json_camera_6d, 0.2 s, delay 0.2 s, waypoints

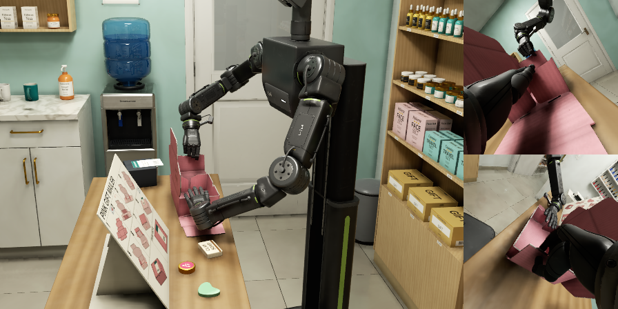R -133 23 1949, -1 95 32, 12 32 -94, 0, tips 14 27 91, 17 39 90, 6 38 52, -8 36 47, -18 35 43. L -97 194 1775, -1 54 84, 24 82 -52, 22, tips 37 -90 61, 23 -121 81, 4 -129 86, -15 -122 82, -33 -103 72. Base. Camera 768, 1 -95 -32
{"right": {"position": [-0.133, 0.023, 1.949], "rotation": [0.992, -0.028, 0.121, 0.124, 0.316, -0.941], "gripper": 0.000, "thumb": [0.014, 0.027, 0.091], "index": [0.017, 0.039, 0.090], "middle": [0.006, 0.038, 0.052], "ring": [-0.008, 0.036, 0.047], "little": [-0.018, 0.035, 0.043]}, "left": {"position": [-0.097, 0.194, 1.775], "rotation": [0.970, -0.198, 0.143, 0.244, 0.818, -0.520], "gripper": 0.022, "thumb": [0.037, -0.090, 0.061], "index": [0.023, -0.121, 0.081], "middle": [0.004, -0.129, 0.086], "ring": [-0.015, -0.122, 0.082], "little": [-0.033, -0.103, 0.072]}, "base": [0.000, 0.000, 0.000]}

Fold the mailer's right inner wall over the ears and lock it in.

{"right": {"position": [-0.145, 0.025, 1.998], "rotation": [0.993, -0.020, 0.113, 0.114, 0.023, -0.993], "gripper": 0.000, "thumb": [0.016, 0.041, 0.084], "index": [0.020, 0.026, 0.078], "middle": [0.006, 0.037, 0.053], "ring": [-0.009, 0.035, 0.047], "little": [-0.018, 0.036, 0.043]}, "left": {"position": [-0.095, 0.205, 1.779], "rotation": [0.964, -0.226, 0.137, 0.265, 0.808, -0.527], "gripper": 0.025, "thumb": [0.042, -0.086, 0.066], "index": [0.023, -0.121, 0.081], "middle": [0.004, -0.129, 0.086], "ring": [-0.015, -0.122, 0.082], "little": [-0.036, -0.096, 0.078]}, "base": [0.000, 0.000, 0.000]}
